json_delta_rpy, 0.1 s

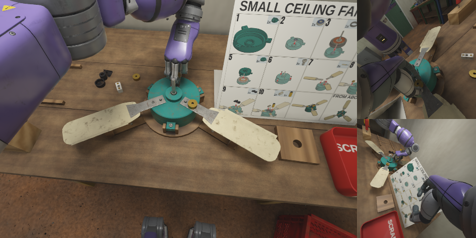R 364 -415 323, 0 -1 -100, 74 67 0, 16, tips 17 25 106, 17 69 108, 6 44 74, -10 40 66. L 512 47 96, 0 -1 -100, 98 -19 0, 20, tips 16 -29 124, 25 -64 125, 6 -64 125, -10 -43 56. Base. Head 6 61. Camera 159 6 469, 48 5 -88, 10 -100 0

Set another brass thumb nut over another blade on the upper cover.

{"right": {"grip": 0.17}, "left": {"grip": 0.24, "thumb": {"thumb_x": 0.4, "thumb_y": 1.1, "thumb_z": 0.3}, "index": {"index_x": 0.1, "index_y": -1.4, "index_z": 0.2}, "middle": {"middle_x": 0.0, "middle_y": -1.3, "middle_z": 0.2}}}
